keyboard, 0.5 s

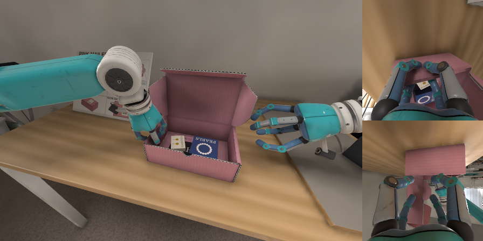R 200 191 247, -75 52 41, -66 -60 -45, 50, tips 0 -31 123, 31 0 123, 0 32 123, -32 0 123. L -83 251 289, 11 96 26, -49 -18 86, 12, tips 0 11 123, 12 0 122, 0 -14 123, -14 0 123. Base. Head 10 33. Camera 1044, 0 55 84, 100 0 0

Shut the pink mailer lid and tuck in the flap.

L> z32 thumb 0 22 1 index 21 0 3 middle 0 -22 2 ring -22 0 2
